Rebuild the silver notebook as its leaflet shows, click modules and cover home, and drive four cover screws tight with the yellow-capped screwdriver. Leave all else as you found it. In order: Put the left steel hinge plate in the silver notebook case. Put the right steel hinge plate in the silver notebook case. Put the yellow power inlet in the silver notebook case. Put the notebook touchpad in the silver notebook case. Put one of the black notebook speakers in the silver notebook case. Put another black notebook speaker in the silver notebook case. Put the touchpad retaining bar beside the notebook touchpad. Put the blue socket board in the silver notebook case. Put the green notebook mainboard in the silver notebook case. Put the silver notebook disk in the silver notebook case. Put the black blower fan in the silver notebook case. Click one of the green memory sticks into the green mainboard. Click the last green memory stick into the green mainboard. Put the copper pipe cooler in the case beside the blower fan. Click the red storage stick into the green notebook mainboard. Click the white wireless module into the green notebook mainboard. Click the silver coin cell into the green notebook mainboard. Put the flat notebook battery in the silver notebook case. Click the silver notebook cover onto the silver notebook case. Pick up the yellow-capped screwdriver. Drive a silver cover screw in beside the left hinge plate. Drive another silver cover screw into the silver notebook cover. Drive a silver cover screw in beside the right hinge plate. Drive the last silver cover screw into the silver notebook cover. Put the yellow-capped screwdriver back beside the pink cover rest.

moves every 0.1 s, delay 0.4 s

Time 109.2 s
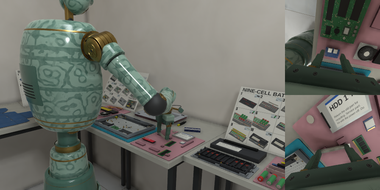C513 R526622546492599507543509410075e513558473 L418616612500600500571500571051e362533650

R470496510499534501500
R466500510498538502500
R465500510498540502500e489514510
R465500510498540501500e487515512
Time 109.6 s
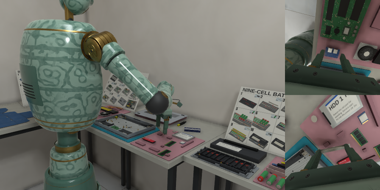C513 R521612548494600508521509403075e514557472 L418616612500600500571500571051e362533650

R466500510498540501500e487515513
R465500510498540502500
R464500510498540502500
R465500510498540501500
